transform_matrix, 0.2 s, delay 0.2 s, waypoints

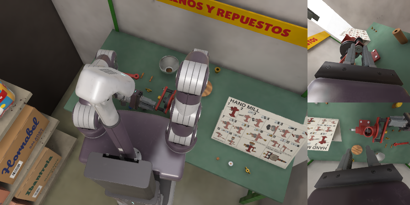R 312 -212 381, 0 0 -100, 0 100 0, 43. L 275 -20 160, -24 -97 0, -49 12 -87, 23. Base. Camera -288 -184 1515, 39 11 -91, 18 -98 -4
right matrix: -1.000 0.004 0.004 0.312 0.004 1.000 -0.002 -0.212 -0.004 -0.002 -1.000 0.381; gripper: 0.043
left matrix: -0.842 -0.485 -0.236 0.275 0.204 0.118 -0.972 -0.020 0.499 -0.866 0.000 0.160; gripper: 0.023
base: 0.000 0.000 0.000

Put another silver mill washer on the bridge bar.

left matrix: -0.841 -0.483 -0.244 0.273 0.211 0.123 -0.970 -0.026 0.498 -0.867 -0.002 0.159; gripper: 0.000
